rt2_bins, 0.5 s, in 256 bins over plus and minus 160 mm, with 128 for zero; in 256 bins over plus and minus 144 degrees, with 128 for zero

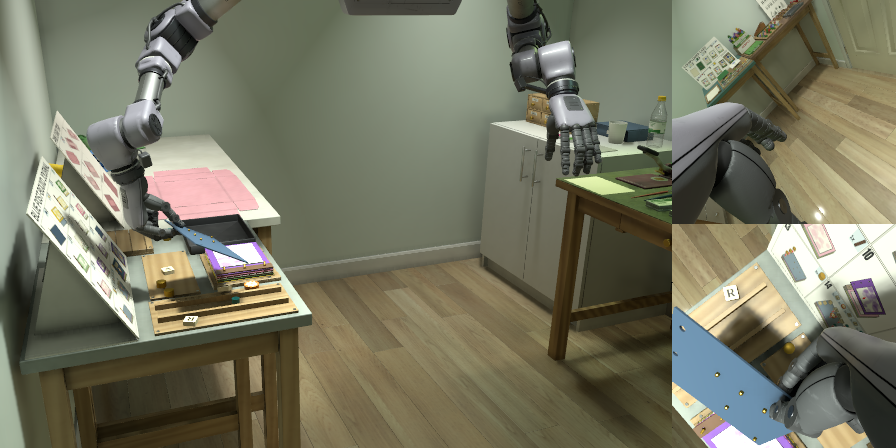R 210 -483 141, -41 73 -55, 34 -44 -83, 0, tips 15 41 124, 21 53 126, 5 53 125, -12 42 56, -28 40 51. L 217 314 266, 0 0 -100, -100 0 0, 96, tips 15 12 123, 26 -105 124, 5 -106 125, -16 -106 122, -40 -102 103. Base. Camera 1489 -252 595, -94 7 -33, 8 100 0

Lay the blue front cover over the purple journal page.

0 30 155 94 140 146 117 255 128 128 128 128 128 128 128 128 128 128 128 128 128 128 128 128 128 128 128 128 128 0 128 128 128 128 128 128 128 128 128 128 128 128 128 128 128 128 128 128
